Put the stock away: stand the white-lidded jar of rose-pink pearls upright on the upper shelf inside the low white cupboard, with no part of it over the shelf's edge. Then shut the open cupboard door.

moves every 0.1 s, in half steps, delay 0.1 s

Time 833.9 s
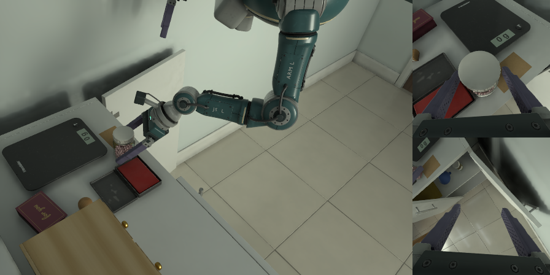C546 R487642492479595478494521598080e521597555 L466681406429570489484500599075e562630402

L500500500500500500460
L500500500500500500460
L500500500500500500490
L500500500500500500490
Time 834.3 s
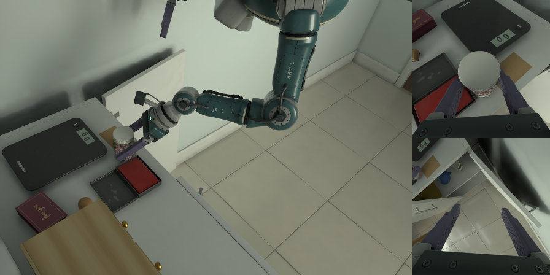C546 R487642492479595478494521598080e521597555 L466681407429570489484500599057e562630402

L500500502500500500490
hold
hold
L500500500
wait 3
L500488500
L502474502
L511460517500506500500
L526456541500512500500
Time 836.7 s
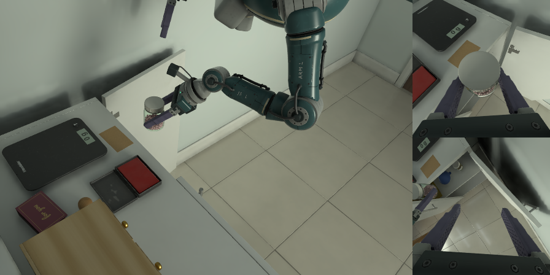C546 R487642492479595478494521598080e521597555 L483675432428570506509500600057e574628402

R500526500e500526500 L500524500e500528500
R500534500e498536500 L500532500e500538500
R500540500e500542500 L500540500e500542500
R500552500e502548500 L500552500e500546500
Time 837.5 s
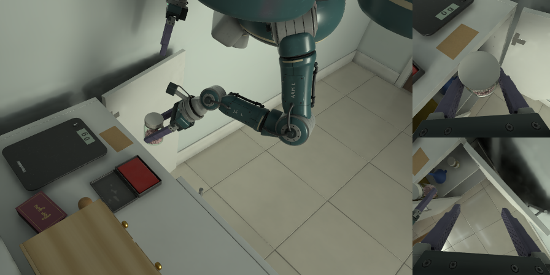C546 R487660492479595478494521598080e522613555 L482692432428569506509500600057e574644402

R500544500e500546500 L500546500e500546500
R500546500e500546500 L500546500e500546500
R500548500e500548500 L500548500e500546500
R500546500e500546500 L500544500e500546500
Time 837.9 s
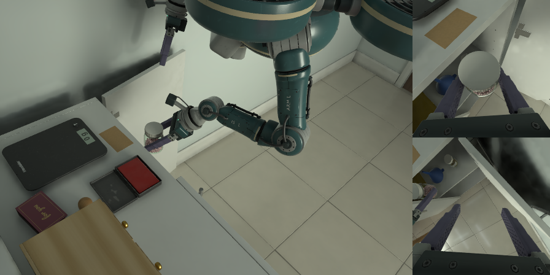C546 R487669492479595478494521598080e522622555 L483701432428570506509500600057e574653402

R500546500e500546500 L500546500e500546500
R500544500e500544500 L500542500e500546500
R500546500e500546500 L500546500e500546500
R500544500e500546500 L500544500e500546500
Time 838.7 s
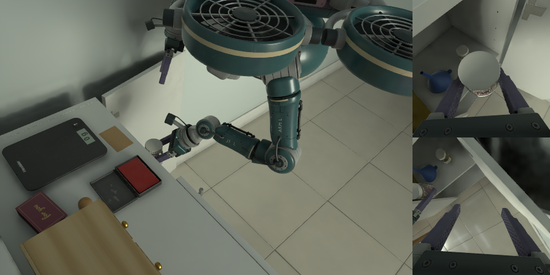C546 R487687492479595478494521598080e522640555 L482719432428570506509500600057e574671402

R500544500e500546500 L500544500e500546500
R500546500e500546500 L500546500e500546500
R500544500e500544500 L500544500e500546500
R500544500e500544500 L500544500e500546500
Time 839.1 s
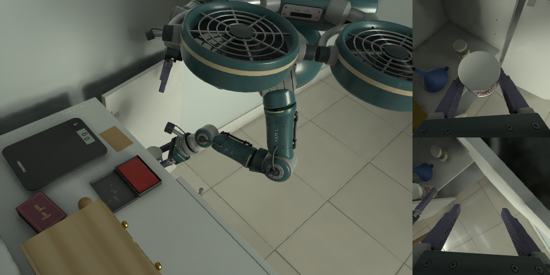C546 R487695492479595478494521598080e522649555 L482728432428570506509500600057e574680402

R500542500e500544500 L500542500e500546500
R500538500e498542500 L500536500e500546498
R500528500e496534500 L500528500e500538498
R500516500e498522500 L500516500e500524498
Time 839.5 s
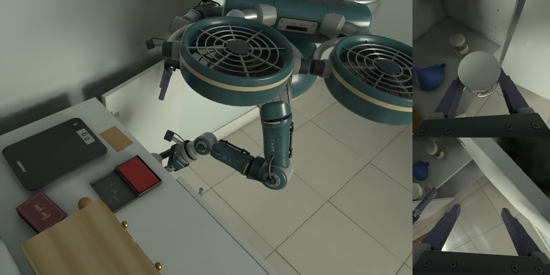C546 R487703492479595478494521598080e521657555 L483735432428570507509500600057e574689402

hold
hold
hold
hold
hold
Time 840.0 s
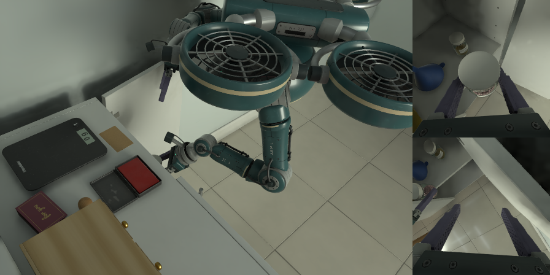C546 R487703492479595478494521598080e521658555 L483736432428570506509500600057e574690402

L496514498
L490530495500498500500
L477554485500494500500
L465570476500490500500
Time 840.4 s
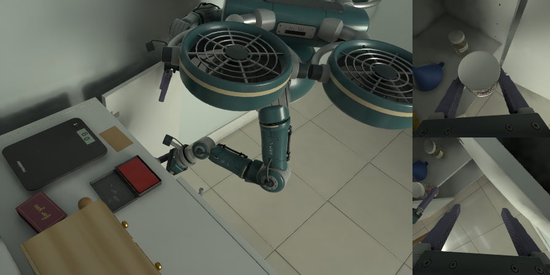C546 R487703492479595478494521598080e521658555 L480741431428570505507500600057e572691403

L444576461500486500500
L427572452500480500500
L415560443500476500500
L411552441498476500500e408506543
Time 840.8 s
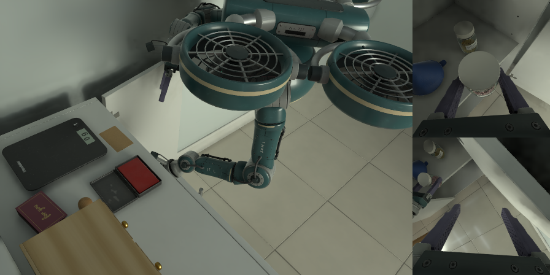C546 R487703492479595478494521598080e521658555 L467756422428569497495500600057e560694408

L423552448498478500500
L442556461500484500500
R500502500 L471550480
L490538493
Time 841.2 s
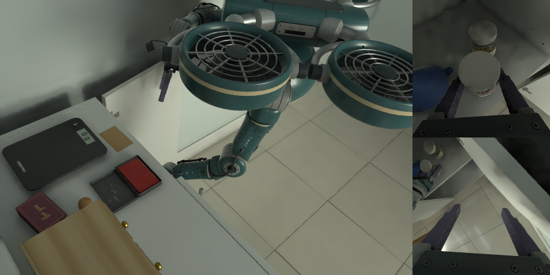C546 R487703492479595478494521598080e521658555 L455766414429569489484500599057e543693416

L500524500500498498500
hold
hold
hold
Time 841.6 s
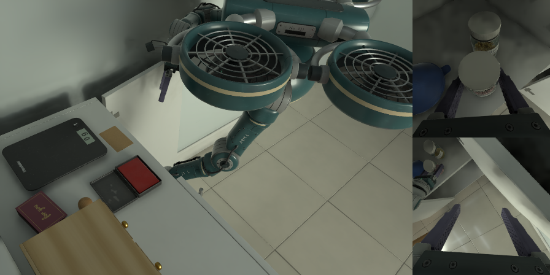C546 R487704492479595478494521598080e521658555 L455769414429570488483500599057e540692418

hold
L502502500500500500523
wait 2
L500500500
hold
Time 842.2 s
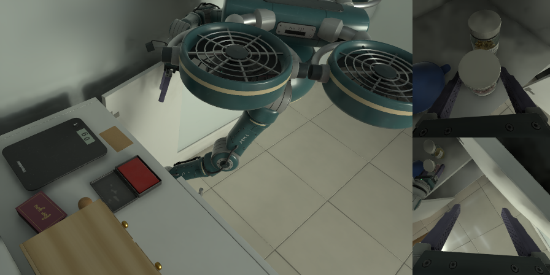C546 R487704492479595478494521598080e521659555 L455769414429570488483500599079e540692419

hold
hold
Le499498488
Le497498480
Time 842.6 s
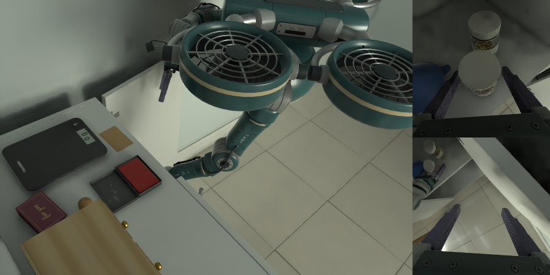C546 R487704492479595478494521598080e521659555 L455769414429570488483500599080e540692418

Le495496476
L500500498e493494478
Le491494478
Le491494478
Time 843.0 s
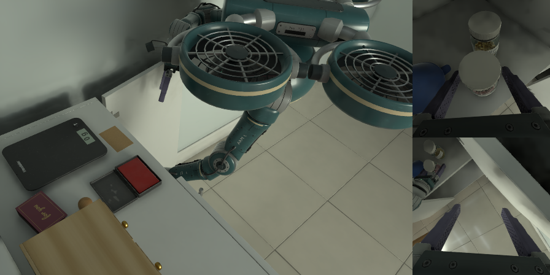C546 R487704492479595478494521598080e521658555 L455769414429570488483500599080e539691414

Le489492479
Le487490479
Le485490481
R500500500500500500460 L504500500
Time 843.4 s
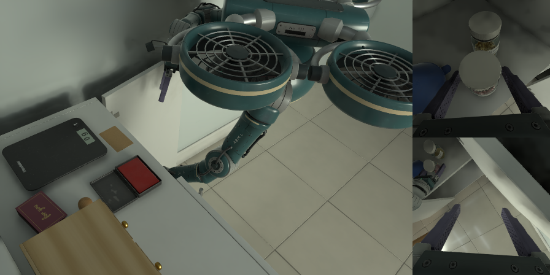C546 R487704492479595478494521598080e521659555 L455769414429570488483500599080e537689410

R500500500500500500460 L512496501e507498478
R500500500500500500460 L532492506e528502468
R500500500500500500460 L555484511e550504455
R502496500500500502460 L577478516
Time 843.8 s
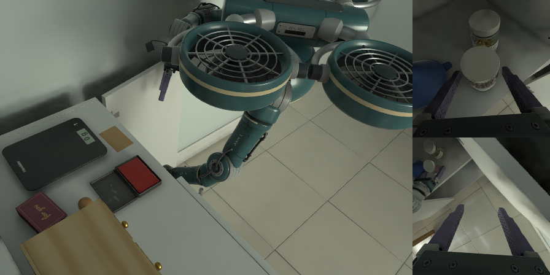C546 R487704492479595478494521598058e521658555 L461767415429570488483500599080e541690403

R504486498498498504460 L591474523
R502466496497496510460 L600472527
R494442496495492518460 L604474530
R482424503495490524500 L606476524
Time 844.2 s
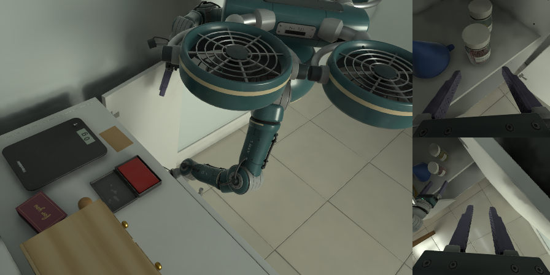C546 R487697492474593476490523597022e521657557 L480762420430570488483500599080e556690395

R463418516498488530500 L607478516
R448428531500488534500 L608482506
R434444542502488538500 L612488494
R428468546504490538500 L611492482
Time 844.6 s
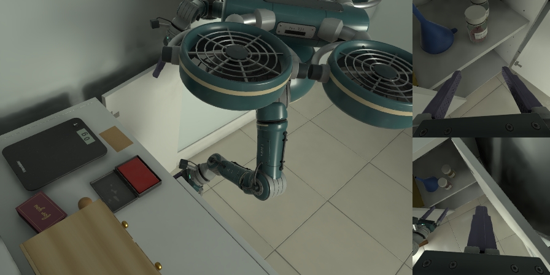C546 R478683497455585472478520595000e524651562 L502758422430570488483500599080e571686390

R428494546508490538500 L609496472
R432516542510492535500 L608498466
R446536535512494531500 L608500464
R459548524511496525500 L604502464
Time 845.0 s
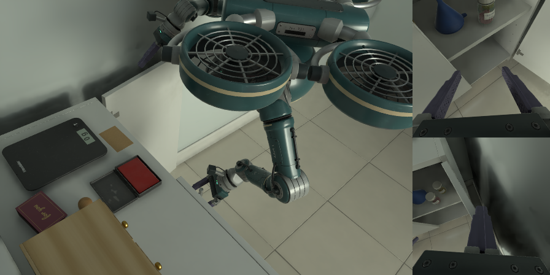C546 R464685505438574474469507595000e530653567 L523758416429570488483500599080e582678385

R471554514509498518500 L594502467
R478552503505498510500 L579500472
R484544499 L555500481e510486491
R490530499502500502500 L533500488
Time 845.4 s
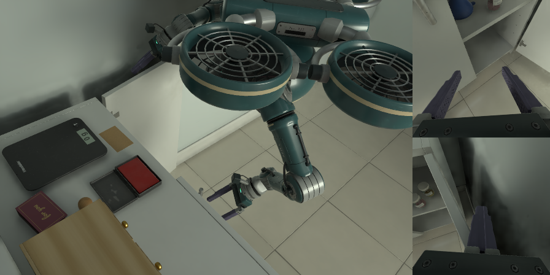C546 R460695507433570476467500594000e532658566 L539758410429570488483500599080e586673382

R494516498
hold
L500502500
hold
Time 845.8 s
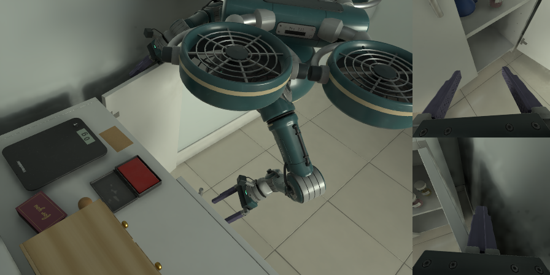C546 R459697507432570477467500594000e532659565 L541758409429570488483500599080e586672382

R502498500
R508498496500498500500
R516500491500494500500
R527500480500488500500
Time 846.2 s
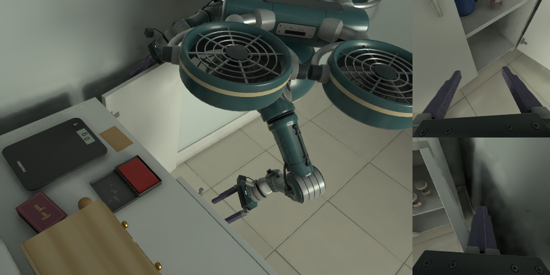C546 R460696506432570476466499594000e533659566 L541758410429570488483500599080e587673382

R540502472498482500500
R552502463498478500500e513492511
R554502459500476500500
R553500449500472500500
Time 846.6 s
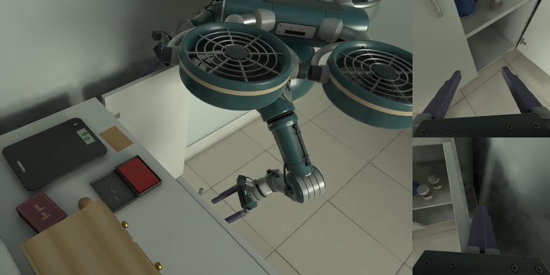C546 R469696499436569466453500588000e535658568 L541758410429570488483500599080e586672382

R551500441500468500500
R549502437500466498500
R543502438500466500500
R534500436500468500500
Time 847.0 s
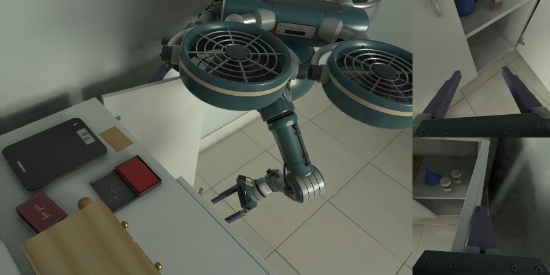C546 R478697488445570454435500576000e534659566 L541758410429570488483500599080e586672382

R530500434500468500500
R524500433500470500500
R516500433500472500500
R510500431498474500500
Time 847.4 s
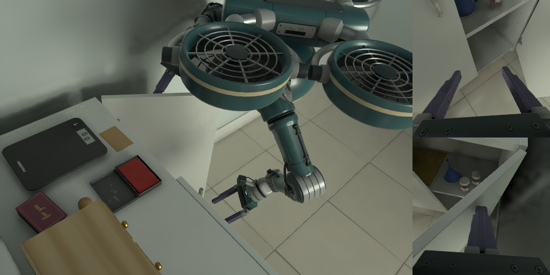C546 R483697475456570443421500561000e528661561 L541758410429570488483500599080e587672382

R506498432498476500500e462500460
R500500432498478500500
R494498432498478502500
R488500433496480502500
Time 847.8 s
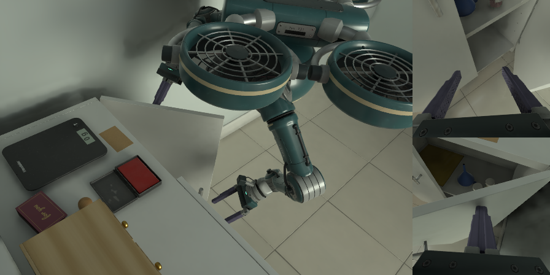C546 R483697461466569436412500548000e520661552 L541758410429570488483500599080e587673382

R484498435496482502500
R481500439496484502500
R479500447496488502500
R477500455496490502500
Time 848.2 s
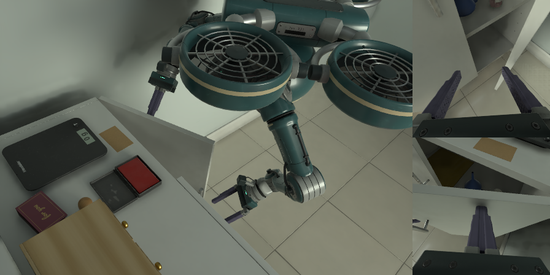C546 R479697449472567431407500537000e515662543 L541758410429570488483500599080e587673382

R478498461496492500500
R478498467496494500500
R480498473
R483500477498498502500
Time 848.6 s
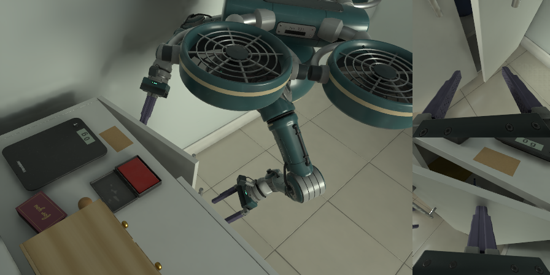C546 R475697442475565429406501533000e512661536 L541758410429570488483500599080e587672382

R485500481498498502500
R485500485498498502500
R487500489
R491500490
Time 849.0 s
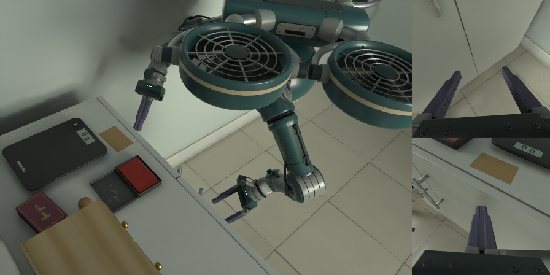C546 R472697439476565428405500532000e511661532 L541758410429570488483500599080e587672382

R494500492498500500500
R496500496
R498500498
hold
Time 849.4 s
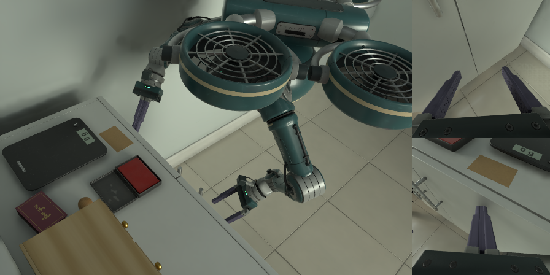C546 R471697438476564427405500532000e511661531 L541758410429570488483500599080e587672382

hold
R505496510500500500510
R507492524500500500540
R515486547
R522482563500500500540
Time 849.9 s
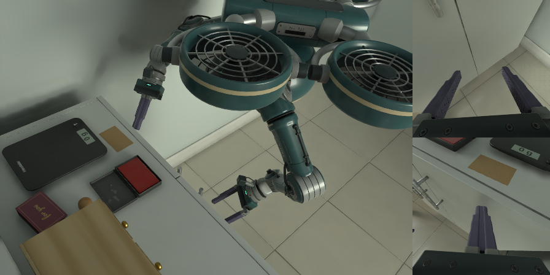C546 R473695442475564427405500532003e512660536 L541758409429570488483500599080e586672382

R526478575500500500540
R524478573502500500540e524480571
R519482557502498500540
R512488537500498500540
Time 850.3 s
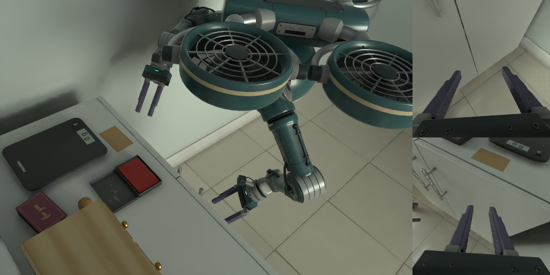C546 R477691456475564427405499532039e517657549 L541758410429570488483500599080e586672382

R505494518500500498540
R502498506500500498532
hold
hold
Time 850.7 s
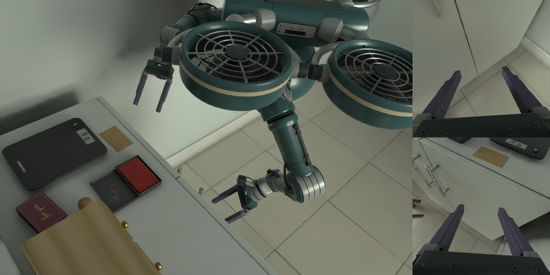C546 R478690458476564427405500532075e518657551 L541758410429570488483500599080e586672382

hold
hold
hold
hold
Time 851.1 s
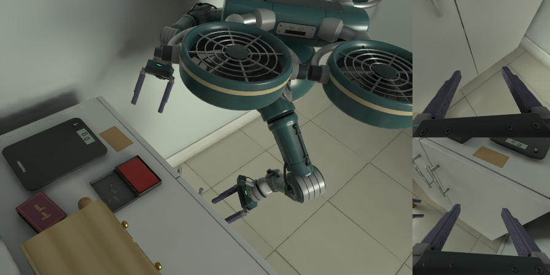C546 R478690458476564427405500532080e518657551 L541758410429570488483500599080e586672382

hold
hold
hold
hold
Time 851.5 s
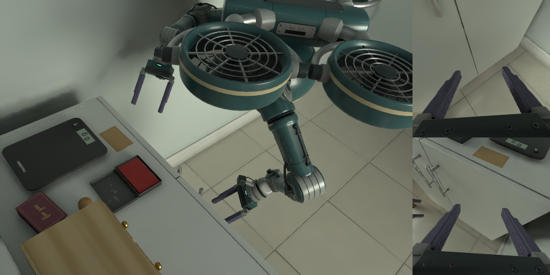C546 R478690458476564427405500532080e518657551 L541758410429570488483500599080e586672382

done
